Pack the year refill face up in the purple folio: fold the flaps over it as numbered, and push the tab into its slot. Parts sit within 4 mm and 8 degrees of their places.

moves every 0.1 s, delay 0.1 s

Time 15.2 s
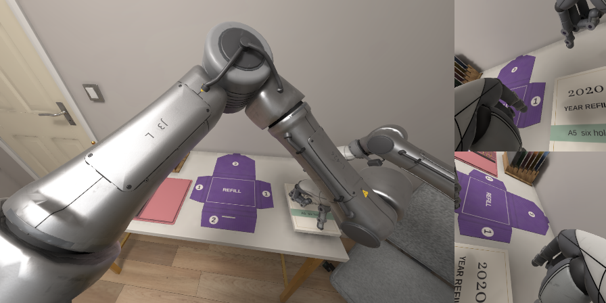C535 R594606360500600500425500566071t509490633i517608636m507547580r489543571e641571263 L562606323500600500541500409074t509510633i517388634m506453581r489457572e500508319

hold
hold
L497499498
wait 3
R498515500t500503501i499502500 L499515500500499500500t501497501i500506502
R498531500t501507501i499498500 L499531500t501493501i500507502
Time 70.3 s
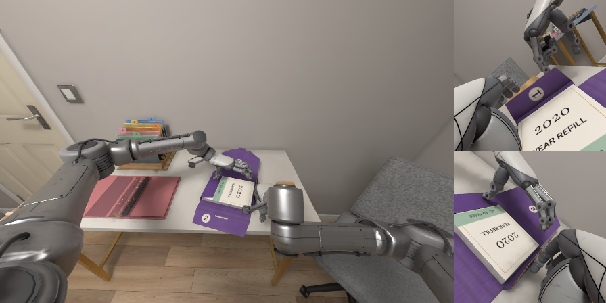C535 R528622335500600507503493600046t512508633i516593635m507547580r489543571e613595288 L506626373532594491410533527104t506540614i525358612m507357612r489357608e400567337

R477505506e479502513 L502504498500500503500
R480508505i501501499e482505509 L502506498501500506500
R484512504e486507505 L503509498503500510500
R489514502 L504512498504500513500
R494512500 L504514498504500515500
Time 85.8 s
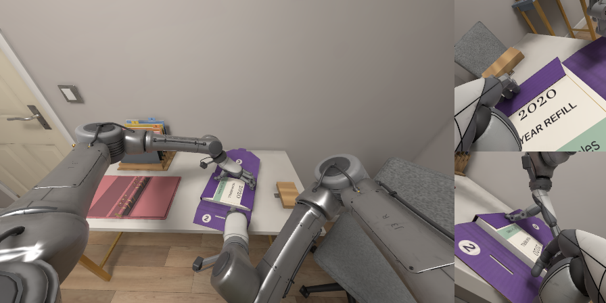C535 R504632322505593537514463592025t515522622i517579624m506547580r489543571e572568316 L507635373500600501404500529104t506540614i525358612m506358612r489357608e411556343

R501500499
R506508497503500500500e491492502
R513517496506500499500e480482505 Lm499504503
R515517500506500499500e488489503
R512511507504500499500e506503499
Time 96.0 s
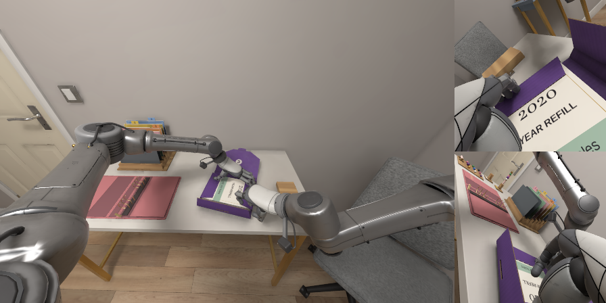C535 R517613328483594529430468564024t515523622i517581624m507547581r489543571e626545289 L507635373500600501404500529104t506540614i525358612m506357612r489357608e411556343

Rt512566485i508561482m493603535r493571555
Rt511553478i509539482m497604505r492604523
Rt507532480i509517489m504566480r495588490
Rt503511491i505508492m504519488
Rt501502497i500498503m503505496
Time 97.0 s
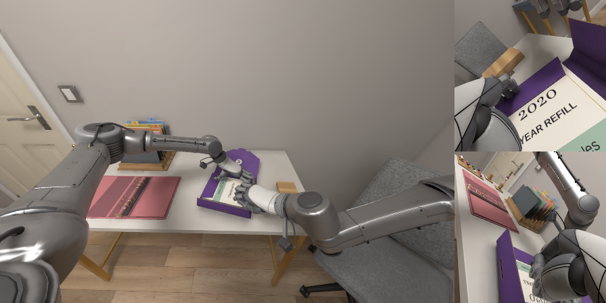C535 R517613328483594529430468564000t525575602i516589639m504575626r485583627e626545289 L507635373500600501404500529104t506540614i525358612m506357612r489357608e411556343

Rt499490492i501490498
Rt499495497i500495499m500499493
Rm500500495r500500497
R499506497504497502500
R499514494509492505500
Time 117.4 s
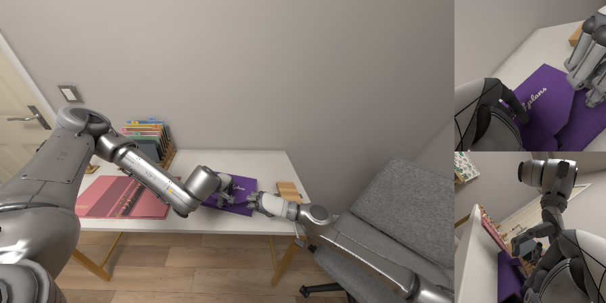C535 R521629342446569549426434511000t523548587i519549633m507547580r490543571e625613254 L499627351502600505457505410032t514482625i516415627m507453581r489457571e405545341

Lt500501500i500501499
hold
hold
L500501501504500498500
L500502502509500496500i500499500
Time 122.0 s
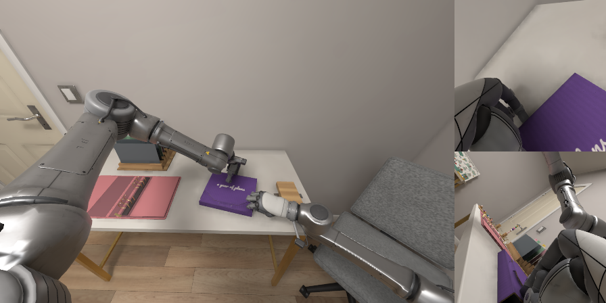C535 R521629342447569549426434511000t523548587i519549633m507547580r490543571e625613254 L508631382492598483457481412034t514483625i516413627m507453581r489457571e423536346

Li500502499
Lt500501499
Li501505499
Lt500502500i501506500
Lt500501500
L500499498i501507500
R500503499 L500499497
R500503498 L500499496i501508499
R500503497 L500500496
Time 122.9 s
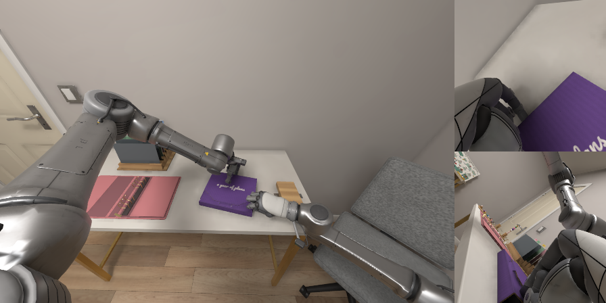C535 R521629341447569549426434511000t523548587i519548633m507547580r490543571e625613254 L507631381492598483457481412036t514484625i516412627m507453581r489457571e422536345

Li501508499
L500499498
hold
hold
L501491499t501497498i501503500e502491499
L501483498501500500500t501495497i501501500
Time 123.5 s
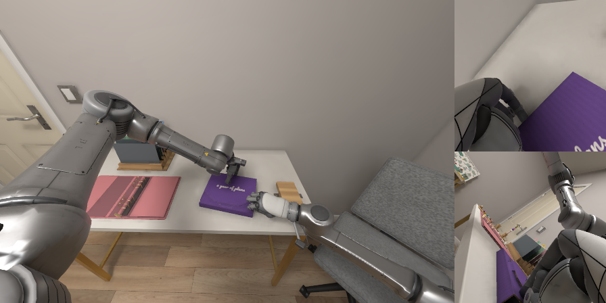C535 R521629341447569549426434511000t523548587i519547633m507547580r490543571e626613253 L507631380492598483457481412035t514484625i516413626m507453581r489457571e422537345

L502484486504498498500t501496498
L501490473508496497500i500499500
L501497463511494496500t500499500
L502499459512493495500t500499500
L502501458512493495500t500498500e500518503
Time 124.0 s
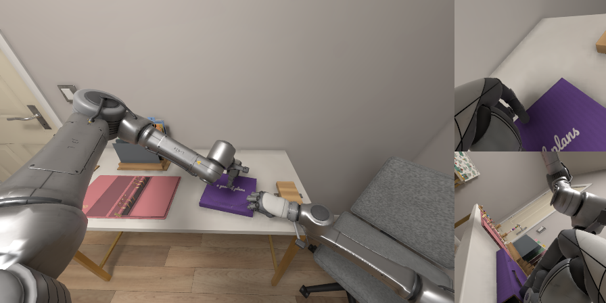C535 R521629341447569549426434511000t523548587i519547633m507547580r490543571e626613254 L508625369497600495463495407030t515480622i517415626m507453581r489457571e418536344

L502501460512494496500i500504499m500500499
L501501462511495497500t500492499i501512497m500500497r500500498
L501503466510495497500t500501500i500502497m500500499r500500501
L500505472509495497500t500501500i500501498m500500501r500500501e515522506
L500509479507497498500r500500501
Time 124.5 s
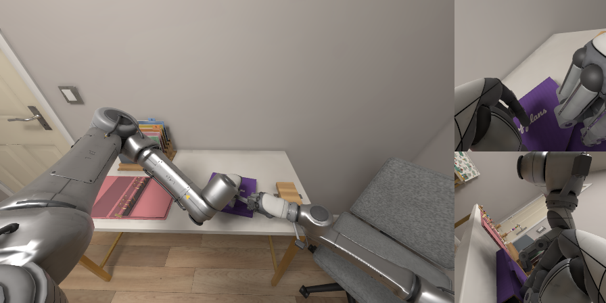C535 R521630341447569549426434511000t523548587i519547633m507547580r490543571e625614253 L508627351505599516473517405023t515476622i517421624m507453579r489457571e421548346

L501511488504498499500i500501500
L500511495502499500500
L500507499
L499503500
hold
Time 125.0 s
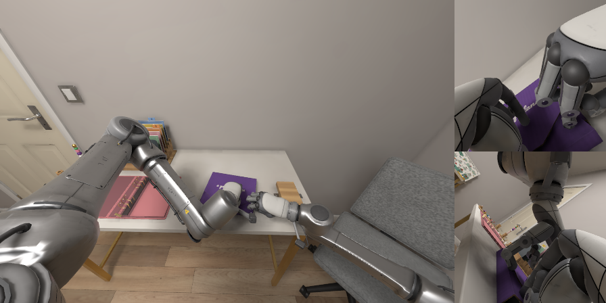C535 R521629341447569549426434511000t523548587i519547633m507547580r490543571e626613254 L509630347506597522476523406025t515478621i517421623m507453580r489457571e425555348

hold
L500502503
L501502505
L501501506t500500502
L501501506
L500500504
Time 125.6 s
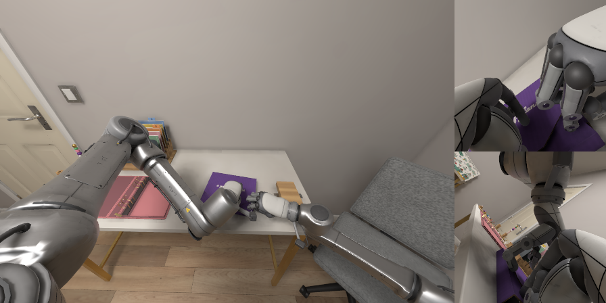C535 R521629341447569549426434511000t523548587i519547633m507547580r490543571e626613254 L509630348506598521476522406026t515479622i517421623m507453580r489457571e425554348

L499498502t500499501
L499497502
L500496501
L500496500
hold
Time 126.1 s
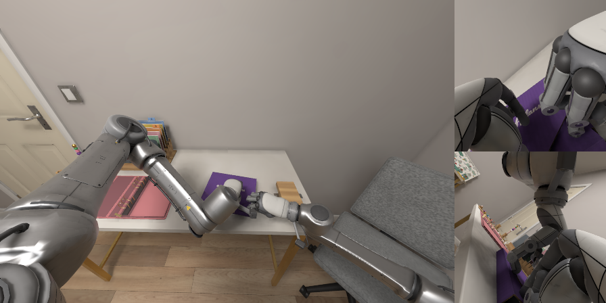C535 R521629341447569549426434511000t523548587i519547633m507547580r490543571e626613254 L509629349505597522476522406026t515479623i517421623m507453580r489457571e424553347

L500499500t500499499
Lt500498499
hold
hold
hold
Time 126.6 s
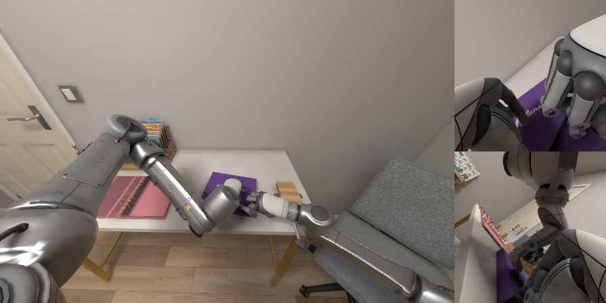C535 R521629341447569549426434511000t523548587i519547633m507547580r490543571e626613254 L509628350506597522476523406026t515478623i517421623m507453580r489457571e424553347

L500498499
L500497499e502495501
Lt500498499
hold
hold
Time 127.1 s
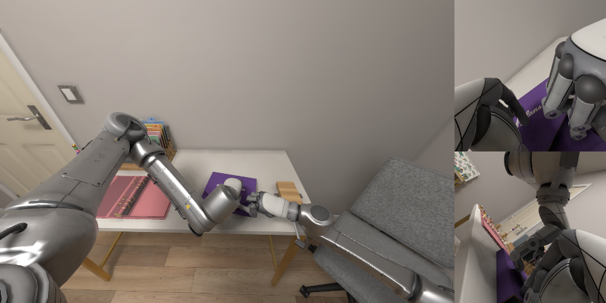C535 R521629341447569549426434511000t523548587i519547633m507547580r490543571e626613254 L509627349506597522476523406025t515478622i517421623m507453580r489457571e425552347

L499500497
L498501494
L498500492
L498499491t500501500
L498499494
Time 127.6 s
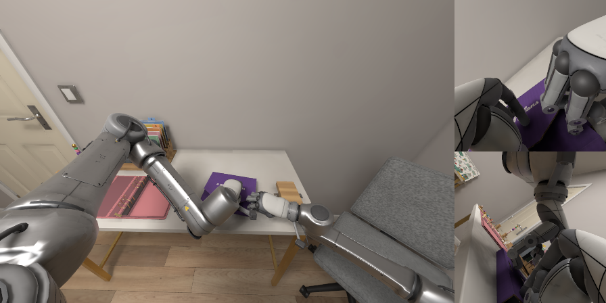C535 R521629341447569549426434511000t523548587i519547633m507547580r490543571e626613254 L509628347506597522476523406024t515476622i517421623m507453580r489457571e425552347

hold
hold
hold
L500497501492501502500t499504501i499496501
L500494502485501504500t498508504i499491504
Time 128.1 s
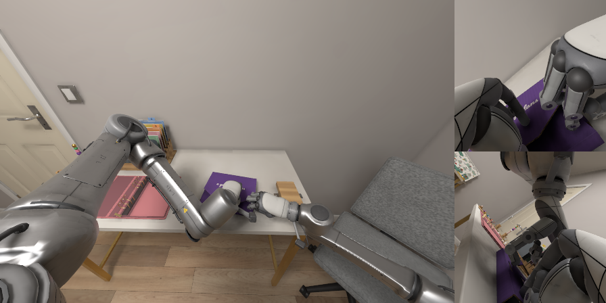C535 R521629341447569549426434511000t523548587i519547633m507547580r490543571e626613254 L508628346505598521475521405025t515477622i517421623m507453580r489457571e425553347

L499493503482501505500t498511507i500488507e491471497
L499493503481502505500t497513510i500485510e494469496
L500493506481502505500t498509508i501488509
L501493510483502504500t498508504i501493505
L502495517488502502500t499505501
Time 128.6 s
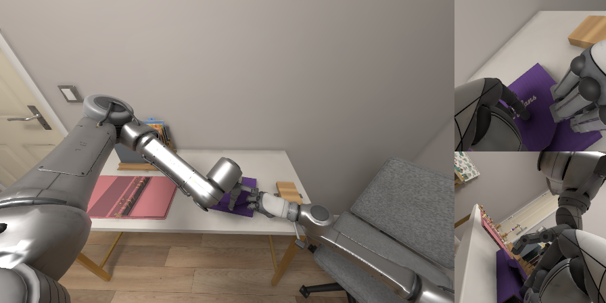C535 R521629341447569549426434511000t523548587i519547633m507547580r490543571e626613254 L508624347496599488472487405050t511493633i516401636m507453580r489457571e421539346

L502497524495502501500t500500501i501500501
L503499527501503500500t500499500i500501500
L503501526504503499500e500503501
L502502525508503497500i500502500e498505500
L502503525510502496500i500501499e497511500
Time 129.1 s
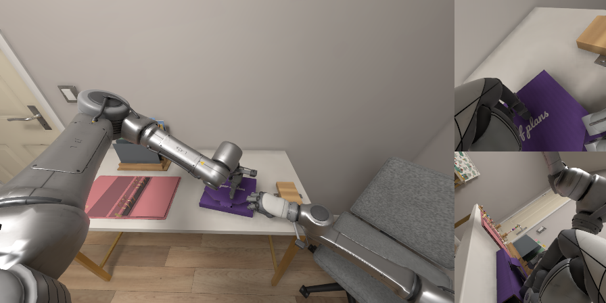C535 R521629341447569549426434511000t523548587i519547633m507547580r490543571e625613253 L509624360494599484468483407051t511495634i517402637m507453580r489457571e420536345

L502504525508501497500e498512501
L503504527505501498500i499500499
L503504526t500499500
L503504525500500500500
L502506518494500503500
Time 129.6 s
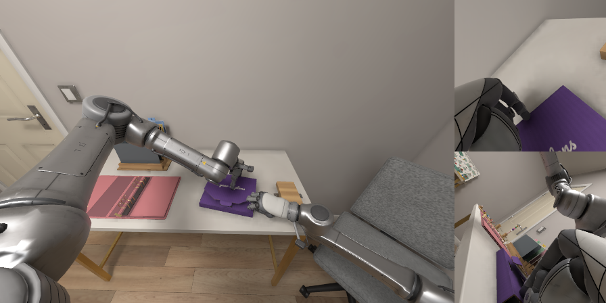C535 R521629341447569549426434511000t523548587i519547633m507547580r490543571e626613254 L511626374498600493465493407051t511495634i516403636m507453580r489457571e420540346

L501507510489500504500
L501504504491500503500
hold
hold
hold
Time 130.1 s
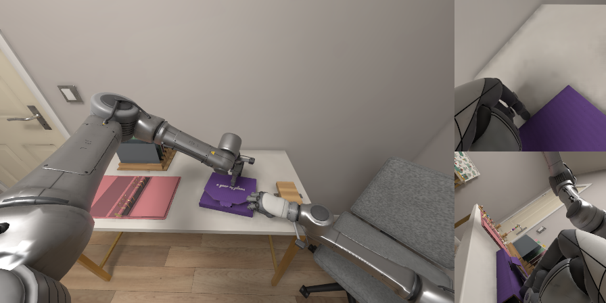C535 R521629341447569549426434511000t523548587i519547633m507547580r490543571e626613253 L512628378493598481466480408051t511495634i516403636m507453580r489457571e425538347

L500500499t500499501
hold
hold
L500500498t500499500
hold
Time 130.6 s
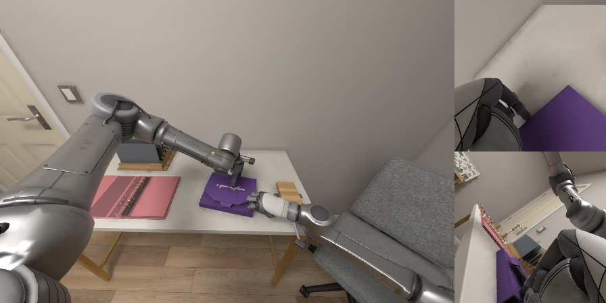C535 R521629341447569549426434511000t523548587i519547633m507547580r490543571e626613253 L512628378493598482466480408050t511494635i516403636m507453580r489457571e425538347

L500500499
hold
L500499500501500499500
L498497498506499498500t500500499e495501499
L497495495511499496500
L496494492512500496500
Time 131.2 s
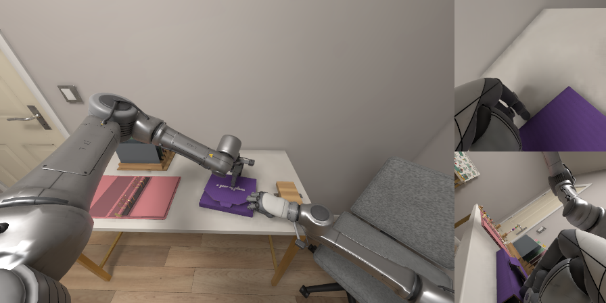C535 R521629341447569549426434511000t523548587i519547633m507547580r490543571e626613253 L512627378495599487466486407050t511494634i516403636m507453580r489457571e424538346

L496495490509500497500t500501500
L497497488
L497499488500500500500t500501500
L498502492497500501500t500501500
L500503498495500501500
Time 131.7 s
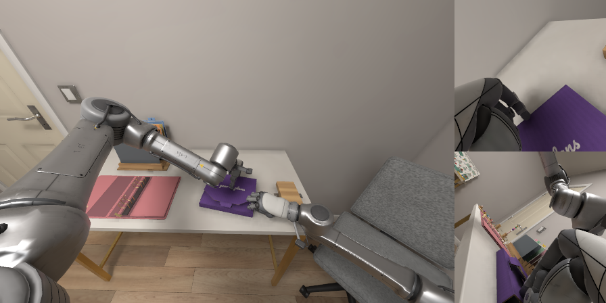C535 R521629341447569549426434511000t523548587i519547633m507547580r490543571e626613254 L510626373498600497466496406050t511494634i516403636m507453580r489457571e419541345

L500502500496500501500
L500501500
hold
Li501501500
hold
L500502501
L500503502499500501500
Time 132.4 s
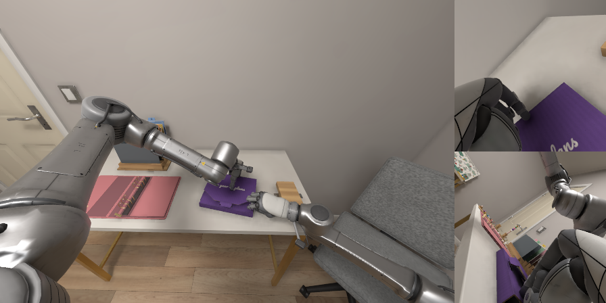C535 R521629341447569549426434511000t523548587i519547633m507547580r490543571e626613254 L510626373497600493466492406051t511495634i516403635m507453580r489457571e420540346

L500503503t500500501e504497501
L500503503
L500503502
L500503502498500500500
Lt500499500i500503500
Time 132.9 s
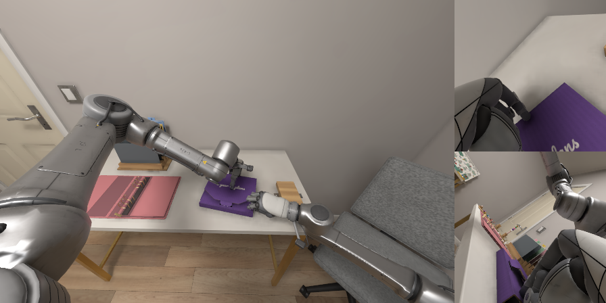C535 R521629341447569549426434511000t523548587i519547633m507547580r490543571e626613254 L511627375497600493466492406051t511495634i516404635m507453580r489457571e421539346

Lt500494500i500508500m500500497r500500498
Lt500489500i501512500r500500497
Lt500491500i501510501m500500496r500500497
L499503499t500496500i501506501m500500497r500500497
Lt499507499i500495500m500500503r500500502
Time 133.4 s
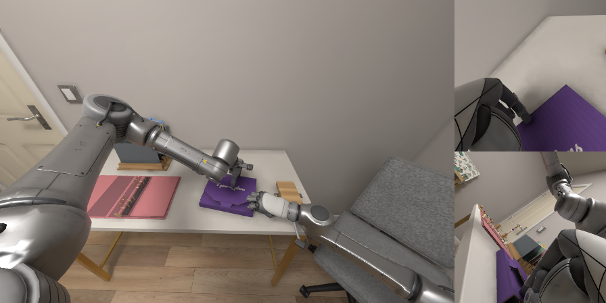C535 R521629341447569549426434511000t523548587i519547633m507547580r490543571e626613254 L511626375498600492466492406039t513486635i516410636m507453577r489457568e421539346

Lt499509499i500492499r500500504
Li500492499
Lt499505500i500494500r500500501
Li500495500
hold
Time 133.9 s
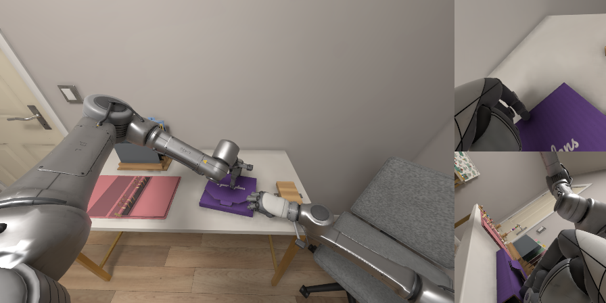C535 R521629341447569549426434511000t523548587i519547633m507547580r490543571e626613254 L511627375497600492466491406051t511495634i516403635m507453580r489457571e421539346

hold
L500502500
L500502501i500498500
L500502502500500500500
L500502502t500499500i500499500
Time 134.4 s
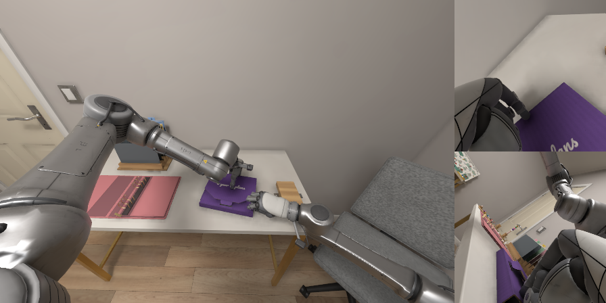C535 R521629341447569549426434511000t523548587i519547633m507547580r490543571e626613254 L511627375497600491466491406053t511496634i516402635m507453580r489457571e421539346

L500502502
L500502502t500498500
Li500499500
Lt500498500
L499502500t500497500
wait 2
L499502499501500500500i500499500
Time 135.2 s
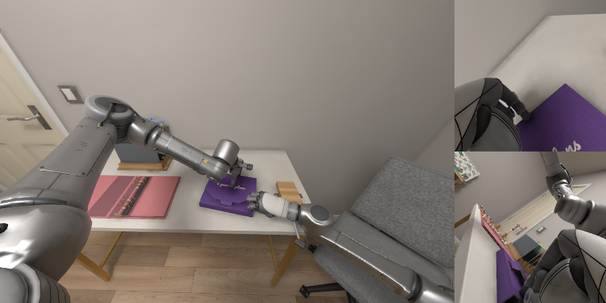C535 R521629341447569549426434511000t523548587i519547633m507547580r490543571e626613254 L511627376497600492466491406051t511495634i516403636m507453580r489457571e421539346

L499503498
L499503498501500500500
L499502498501500500500
L499502497501500500500
Li500500499
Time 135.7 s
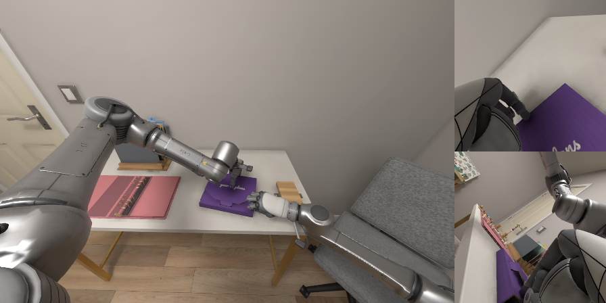C535 R521629341447569549426434511000t523548587i519547633m507547580r490543571e626613254 L511627376498600494466494406050t511494634i516402635m507453580r489457571e421540346

L499502498500500500500i500501500
Li501502500
hold
Lt500501499i501503500
hold
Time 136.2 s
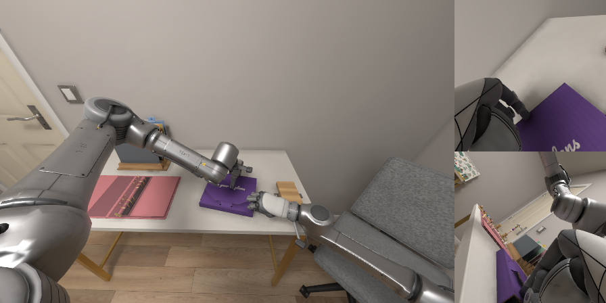C535 R521629341447569549426434511000t523548587i519547633m507547580r490543571e626613254 L511627375498600495465495406050t511493634i516402635m507453580r489457571e420541346

Lt500501500
L499501498i500504501
L499501497
L499501497
L499501497i501505501
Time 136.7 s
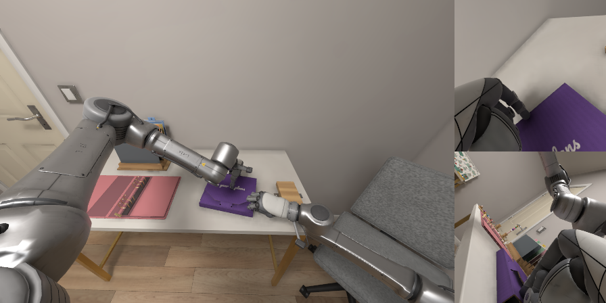C535 R521629341447569549426434511000t523548587i519547633m507547580r490543571e626613254 L511627375498600495465495406051t511494634i516402635m507453580r489457571e420541346

L499502497
L499502497498499501500
L498502497
L499502497i500506500
Li500507500
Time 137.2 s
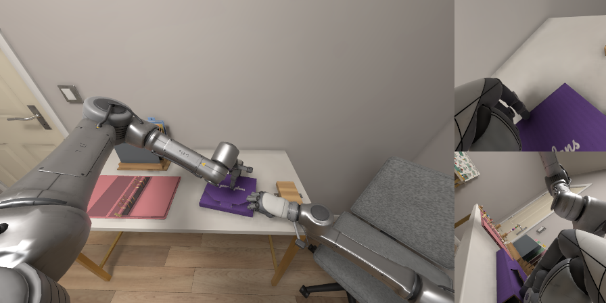C535 R521629341447569549426434511000t523548587i519547633m507547580r490543571e626613254 L511627374498600495466494406051t511494634i516401636m507453580r489457571e420540346

hold
hold
Li501507500
hold
Li501507501
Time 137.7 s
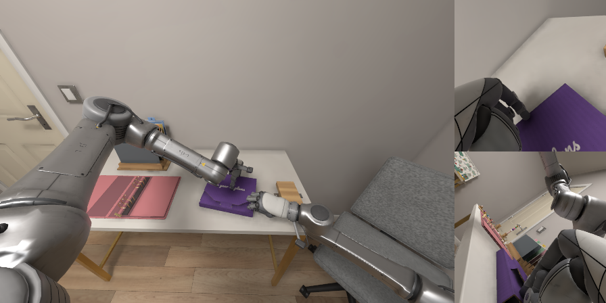C535 R521629341447569549426434511000t523548587i519547633m507547580r490543571e626613254 L511627374498600495466494406051t511495634i516403635m507453580r489457571e420540346

hold
hold
L498503497
hold
L498503496
